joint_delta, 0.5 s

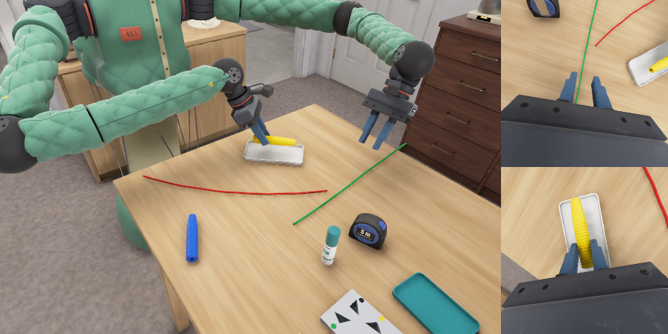R joints 78 23 -85 118 58 -74 46, 656 158 56, 32 38 -87, 76 -65 0, 24. L joints 81 54 -76 87 106 -75 -50, 882 322 117, 8 -50 -86, -99 -17 0, 29. Torso joints 540. Camera 1307 -291 589, -66 41 -63, 52 85 0

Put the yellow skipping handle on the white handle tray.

R480501484494472516500477
